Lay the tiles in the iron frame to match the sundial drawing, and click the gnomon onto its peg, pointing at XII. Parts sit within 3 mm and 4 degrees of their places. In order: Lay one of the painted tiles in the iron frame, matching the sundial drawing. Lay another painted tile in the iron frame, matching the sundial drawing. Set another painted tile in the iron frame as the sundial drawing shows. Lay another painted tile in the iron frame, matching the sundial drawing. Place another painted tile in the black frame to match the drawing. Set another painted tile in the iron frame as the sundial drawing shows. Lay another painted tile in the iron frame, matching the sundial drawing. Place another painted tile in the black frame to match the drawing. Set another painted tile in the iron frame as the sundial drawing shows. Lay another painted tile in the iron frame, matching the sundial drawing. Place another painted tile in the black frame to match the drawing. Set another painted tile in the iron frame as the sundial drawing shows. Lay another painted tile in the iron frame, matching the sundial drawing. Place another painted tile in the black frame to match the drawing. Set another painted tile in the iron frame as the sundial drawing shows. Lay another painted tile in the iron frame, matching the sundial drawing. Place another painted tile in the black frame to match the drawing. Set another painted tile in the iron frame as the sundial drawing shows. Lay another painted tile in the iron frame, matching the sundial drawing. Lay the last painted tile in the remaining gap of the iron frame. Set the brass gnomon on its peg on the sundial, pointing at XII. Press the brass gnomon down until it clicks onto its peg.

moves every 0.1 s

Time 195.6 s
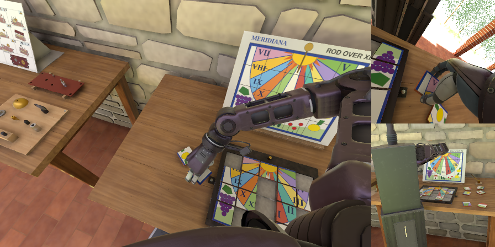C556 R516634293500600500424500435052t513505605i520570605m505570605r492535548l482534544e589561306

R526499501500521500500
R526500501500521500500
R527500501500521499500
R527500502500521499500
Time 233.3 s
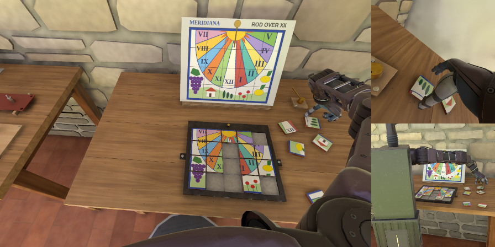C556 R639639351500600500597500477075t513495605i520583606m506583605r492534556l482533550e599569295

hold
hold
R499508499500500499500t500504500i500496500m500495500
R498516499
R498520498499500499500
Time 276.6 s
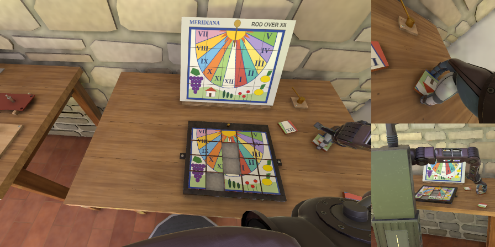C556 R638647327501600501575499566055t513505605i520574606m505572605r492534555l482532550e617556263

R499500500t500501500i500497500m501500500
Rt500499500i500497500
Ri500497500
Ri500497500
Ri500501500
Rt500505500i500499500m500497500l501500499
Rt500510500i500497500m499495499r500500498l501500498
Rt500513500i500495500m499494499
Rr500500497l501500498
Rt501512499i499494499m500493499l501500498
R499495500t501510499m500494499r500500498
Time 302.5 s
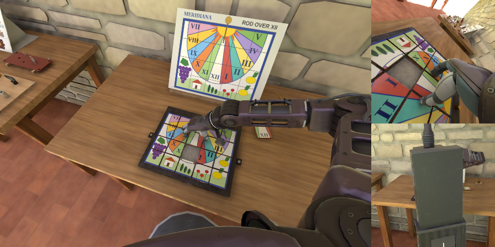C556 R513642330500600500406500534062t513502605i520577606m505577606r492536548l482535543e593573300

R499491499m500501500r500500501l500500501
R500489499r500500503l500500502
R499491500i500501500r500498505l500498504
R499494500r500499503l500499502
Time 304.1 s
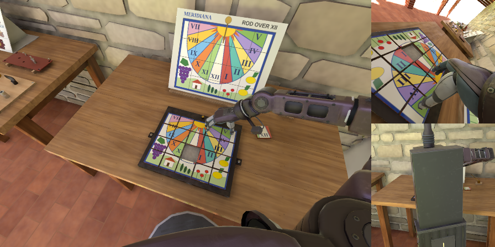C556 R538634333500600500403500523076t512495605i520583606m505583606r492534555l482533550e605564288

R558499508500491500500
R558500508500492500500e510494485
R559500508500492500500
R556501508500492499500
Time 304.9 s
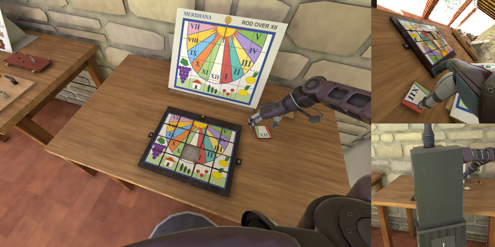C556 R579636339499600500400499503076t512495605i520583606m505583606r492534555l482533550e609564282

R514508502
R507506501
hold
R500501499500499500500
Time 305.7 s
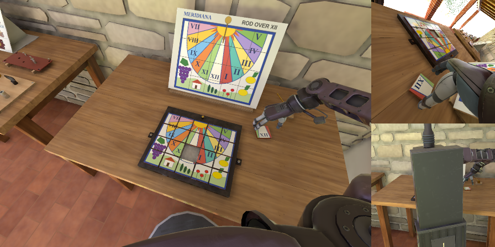C556 R583639339500600500400500500075t512495605i520583606m505583606r492534555l482533550e608565283

R498516500
R498520500500500501500i500496500m500496500
R499517499t500504500i500496500m500495500
R499512499t500504500i500496500
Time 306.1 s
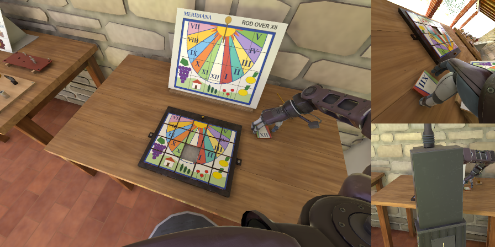C556 R583646339499600500400499500064t513501605i520578606m505578606r492534555l482533550e606569285

R499507499t500504500i500496500m500495500
R499503499t500504500i500496500m500495500
Rt500504500i500496500m500495500
Rt500504500i500496500m500495500
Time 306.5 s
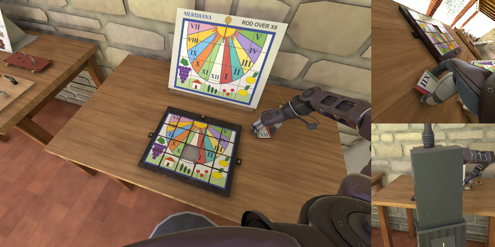C556 R583647339499600500400499500055t513505605i520573606m505573606r492534555l482533550e605570286

R499500500500499500500t500504500i500496500m500498500
Rt500499500i500496500m500500499
Rt500503500i500499500m500498499
Rt500509500i500498500m500496499r500500498l500500498
Rt500514500i500496500m500494500
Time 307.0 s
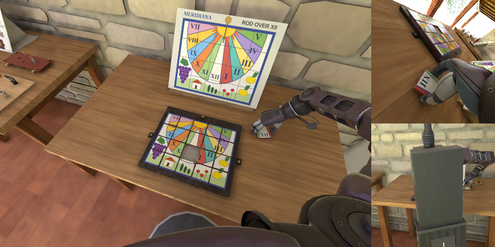C556 R583647339499600500400499499053t513506605i520572606m505571605r492534554l482533549e605570286

Rr500500497l501500498
Rt500512499i500494500m500493499l501500498
Rr500500498
Rr500500498l500500498
Rr500500498l500500498
R500495499t500511499i499496499m500494499r500500498
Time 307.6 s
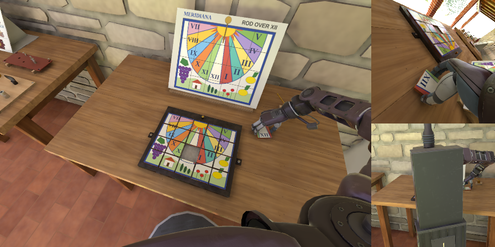C556 R583647339499600500400499499052t513507605i520571606m505571605r492534550l483533546e605570286

R500487499t500510500i499496500m500495500r500500498l500500498
R496477498t501509500r500500498l500501498e507485494
R490471496501501499500i500497500r500501498
R480471493500503499500m500495499
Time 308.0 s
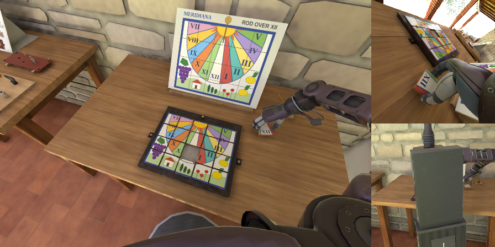C556 R581639339500600500400500500052t513506605i520571605m505571606r492534548l482534544e607566284

R470476490500504499500t500508500l500501500
R459484487500505500500m500496499r499501500
R451491484500506500500l500501500
R446496482500507500500
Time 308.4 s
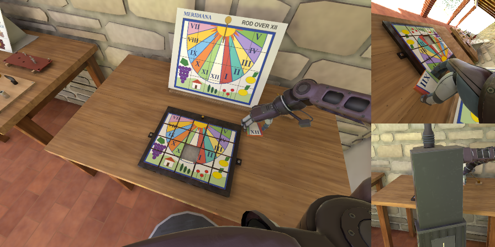C556 R565633334501600500400501507052t513506605i520571605m505571605r491535548l482535544e610562280

R446499482500507500500r500501500
R445499482500507501500
R445499482500508501500e494500511
R445499482500508501500
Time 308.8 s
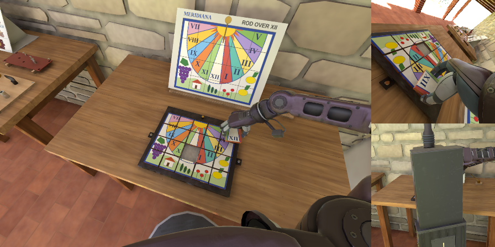C556 R545633328501600500401501517052t513506605i520571605m505571605r492536548l482535543e609562281

R445499482500507500500
R444500481500507500500
R444500481500507501500
R448502482500507501500
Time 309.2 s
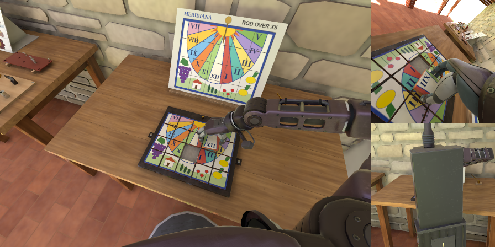C556 R524634321500600500403500526052t513506605i520571605m505571605r492536548l482535543e604565290

R453505484500507501500
R462508488500506500500
R471509491500504500500
R481509493500503500500
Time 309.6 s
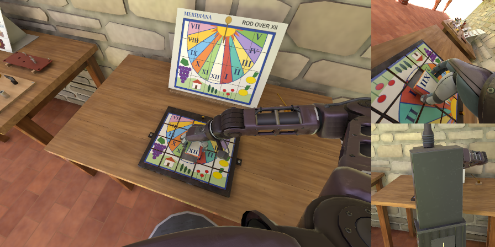C556 R511637317501600500405500532052t513506605i520571605m505571605r492536548l482535543e596572297

R489507495
R494505497
hold
hold
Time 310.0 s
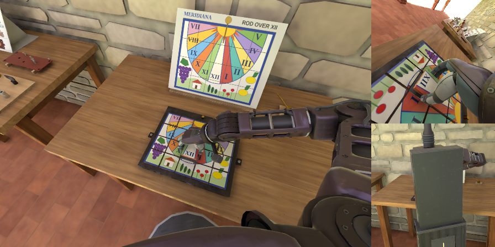C556 R509638316500600500406500533052t513506605i520571605m505571605r492536548l482535543e594575298

hold
R500503500
R499507499
R499508499
R498507499
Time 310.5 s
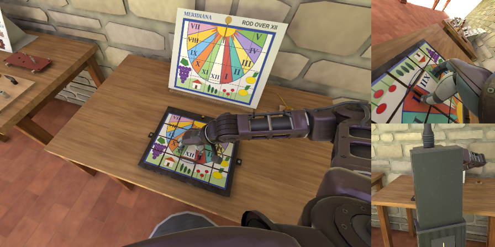C556 R509641316500600500406500533052t513506605i520571605m505571605r492536548l482535543e593576298

R499504500
R499503499
hold
R499500499
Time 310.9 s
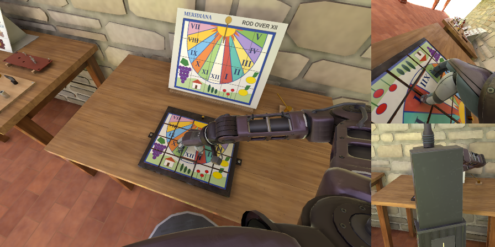C556 R509642316500600500406500533052t513506605i520571605m505571605r492536548l482535543e593577298

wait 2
Rt500504500i500499500m500498500
Rt500501500i499500500m500499500
Rt500498500i500502500m500502500
Rt500496500i500504500m500504500
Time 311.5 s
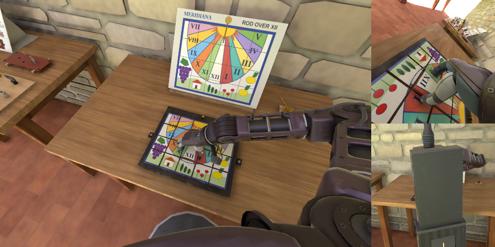C556 R509642316500600500406500533055t513505605i519573605m505572605r492536548l482535543e593577298

Rt500496500i500504500m500505500
Rt500498500
Rt500499500
Ri500501500
R499497500
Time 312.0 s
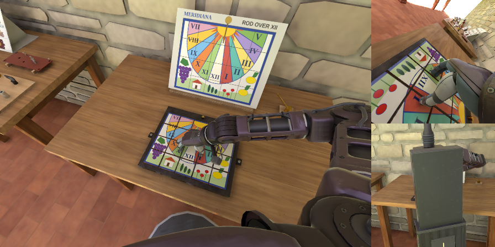C556 R509642316500600500406500533062t513502605i519576605m505576605r492536548l482535543e593577298

R499493499500499500500
R499490499i500501500m500501500r500500501l500500501
R499490499r500500503l500500503
R499492500l500499503
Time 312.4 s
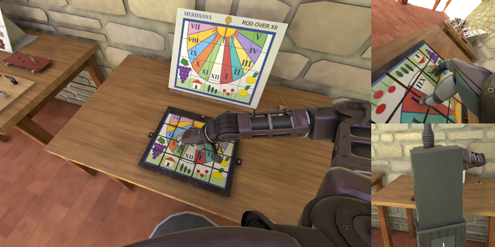C556 R508639316500600500405500532063t513502605i520577605m506577605r492536550l482535545e594576298

Rr500500503l501497503
Rr500498503l501498503
Rr500498503
Rr500499503
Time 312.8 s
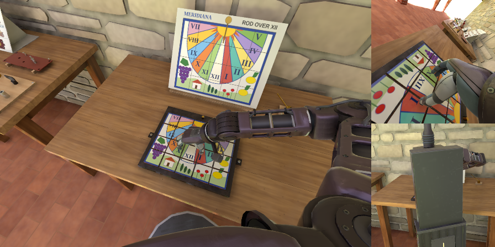C556 R508638316500600500405500532063t513502605i520577605m506577605r492534553l482532549e594575298

R501498499500501500500t500503500i500497500m500497500l500500502
R506491499500503500500t500504500i500498500m500498500l500500501
R514482499500505500500t500502500i500497500m500497500r500500501
R525473499500509500500t500503500i500498500m500498500
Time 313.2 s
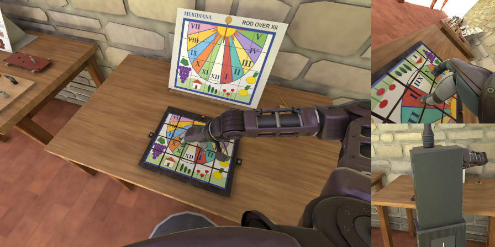C556 R512634316500600500407500536058t513505605i519575605m505575605r492534555l482532550e596573296

R536470499500514500500t499500500i501500500m500499500
R547472500500518500500i501500500
R554479501500520500500t500499500
R557487504500521500500
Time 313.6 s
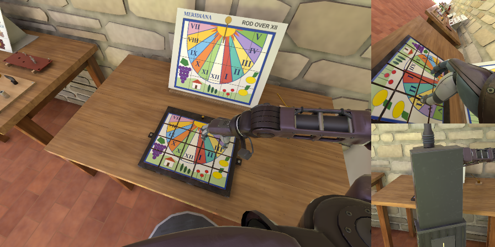C556 R528625316500600500416499554057t512505605i520574605m505574605r492534555l482532550e609564282

R556495507500521499500
R556499510500521499500
R555500513500521499500
R555500515500522500500
